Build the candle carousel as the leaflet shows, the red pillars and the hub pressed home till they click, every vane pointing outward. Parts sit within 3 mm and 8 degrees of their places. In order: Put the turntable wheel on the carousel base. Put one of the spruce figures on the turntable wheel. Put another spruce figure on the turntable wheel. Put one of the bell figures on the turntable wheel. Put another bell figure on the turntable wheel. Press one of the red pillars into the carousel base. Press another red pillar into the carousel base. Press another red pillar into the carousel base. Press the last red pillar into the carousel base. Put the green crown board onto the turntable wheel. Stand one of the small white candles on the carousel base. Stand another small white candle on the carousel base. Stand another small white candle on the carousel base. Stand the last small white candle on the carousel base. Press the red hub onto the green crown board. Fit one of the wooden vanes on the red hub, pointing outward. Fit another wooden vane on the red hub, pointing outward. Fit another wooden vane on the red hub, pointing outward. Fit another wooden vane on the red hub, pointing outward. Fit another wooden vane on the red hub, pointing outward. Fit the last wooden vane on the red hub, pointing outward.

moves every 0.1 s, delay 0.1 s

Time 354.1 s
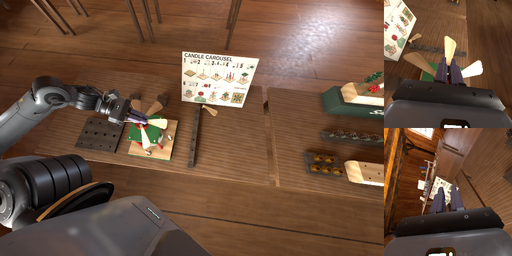C569 R653597251492530595552582478017e604567127 L453625306581558487484500401011e351586255 E535569

hold
hold
L500501500
L500502500
L500502500
L500502500
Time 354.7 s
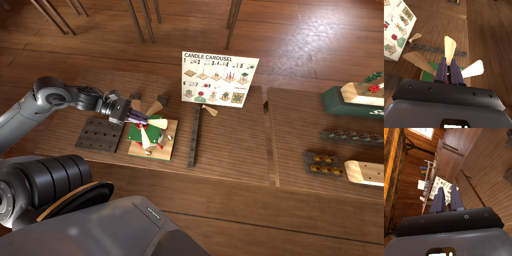C569 R653597251492530595552582478017e604567127 L453625306581558487484500401011e351586255 E535569

L500503500
L500504500
hold
hold
hold
L500503499
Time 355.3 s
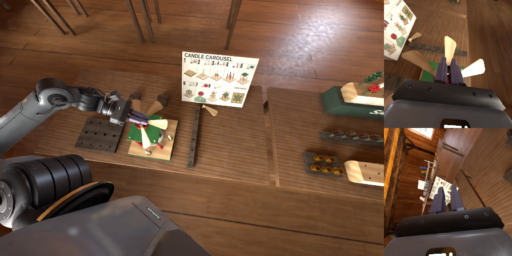C569 R653597251492530595552582478017e604567127 L453627306581558487484500401011e351585255 E535569

L500506499
L500507500500499500500
L500505500
hold
hold
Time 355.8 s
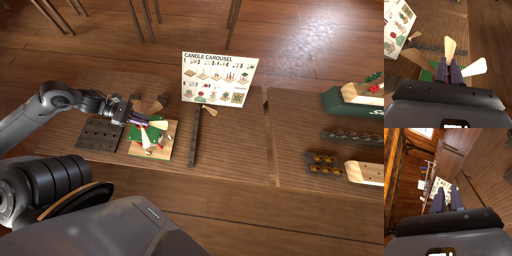C569 R653597251492530595552582478017e604567127 L453629306581558488485500401011e351585254 E535569

L500501500500500500510
L500500500500500500506
hold
hold
hold
hold
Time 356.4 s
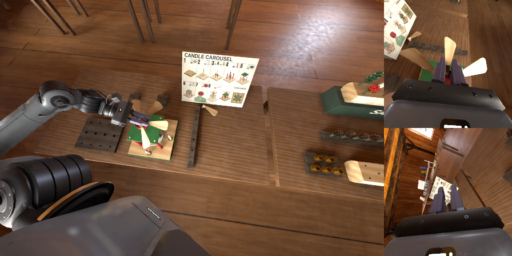C569 R653597251492530595552582478017e604567127 L453629306581558488485500401017e351585254 E535569

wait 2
L500491500e501503501
L500483500e501503500
L500488500
L500496500
hold
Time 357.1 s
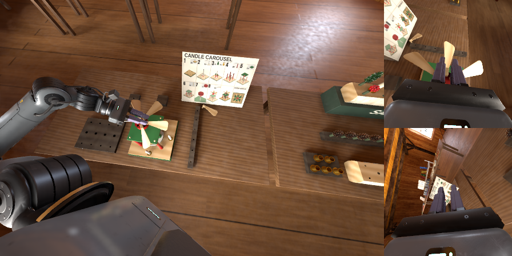C569 R653597251492530595552582478017e604567127 L453625306581558488485501401017e351586254 E535569

hold
L502492502501501502510
L505486505501502503500
L513491512502503504500
L522500519503503505500e506488543
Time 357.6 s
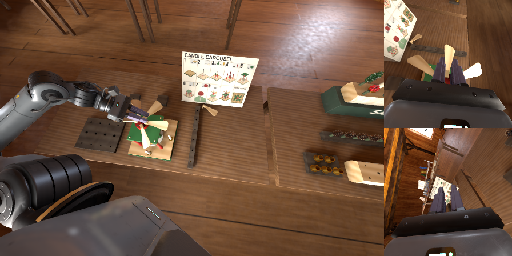C569 R653597251492530595552582478017e605567128 L457621310577562487481502402027e352583261 E535569

L531508524503504506500e512483556
L535513529504505507500e519476564
L537515531504505507500
L537516531504504507500
L536517530505504507500
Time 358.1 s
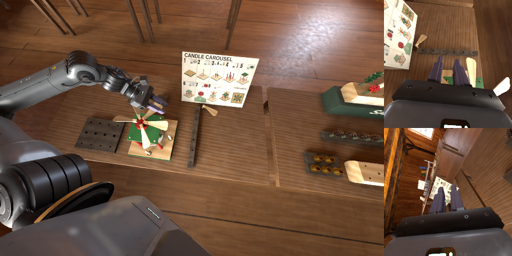C569 R653597251492530595552582478017e604567127 L475627324568572485473505404027e364569294 E535569

L536517531505505507500
L537516531505505507500
L537516532506505507500
L537517531506504507500e554480535
L537518530506504507500
